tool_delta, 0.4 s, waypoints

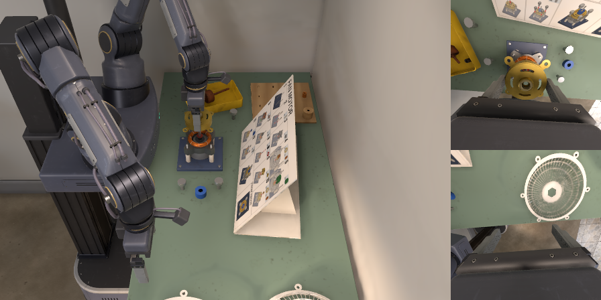R -171 830 485, 0 100 0, 0 0 -100, 110. L -88 914 1006, 0 100 0, 0 0 -100, 84. Base. Camera 1086, 0 73 69, 100 0 0

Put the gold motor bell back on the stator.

R500500500500500500500 L501500530500500501490 B500500500
